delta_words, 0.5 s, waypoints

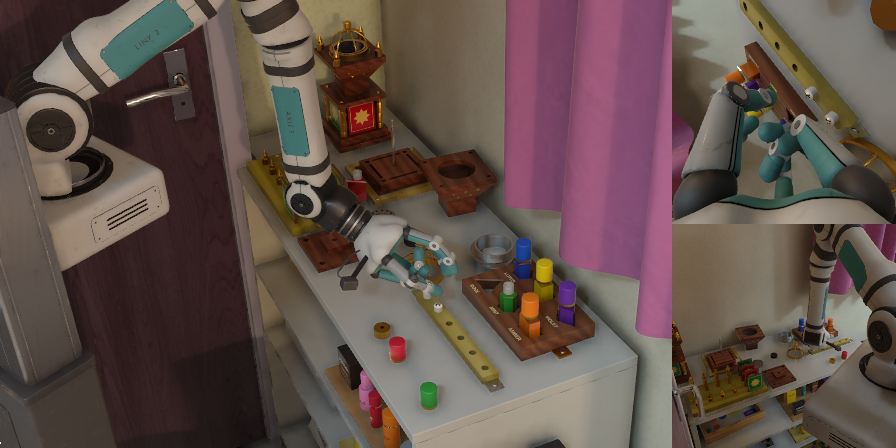R 82 1049 1386, 77 56 -31, 20 25 95, 31, tips 0 -26 146, -22 7 87, -9 -14 111, -15 22 146, -39 -13 146. Base. Camera 1115, -4 55 83, 100 8 0

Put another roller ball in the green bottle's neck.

R left 7 down 5 near 4 cw 1 open 2t500500500i501499506m498498493r500500500l500500500
